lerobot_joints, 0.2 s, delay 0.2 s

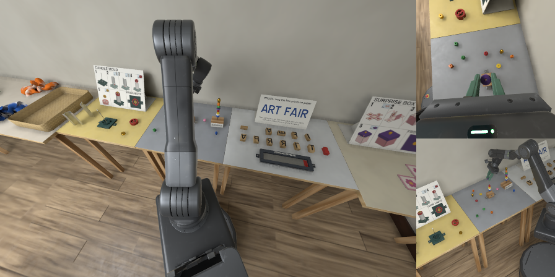R joints 20 47 63 32 65 95, 663 -169 217, 30 40 -87, 80 -60 0, 24. Torso joints 497. Base. Camera -96 -28 733, 59 -22 -77, -35 -94 0
{"j1.pos": 20.3, "j2.pos": 46.6, "j3.pos": 62.5, "j4.pos": 31.7, "j5.pos": 65.2, "j6.pos": 94.8, "grip.pos": 22, "t1.pos": 497.1, "forward.pos": 0.0, "left.pos": 0.0, "turn_left.pos": 0.0}

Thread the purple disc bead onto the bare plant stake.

{"j1.pos": 20.4, "j2.pos": 48.2, "j3.pos": 63.8, "j4.pos": 32.5, "j5.pos": 62.4, "j6.pos": 93.2, "grip.pos": 1, "t1.pos": 497.1, "forward.pos": 0.1, "left.pos": 0.0, "turn_left.pos": 0.0}
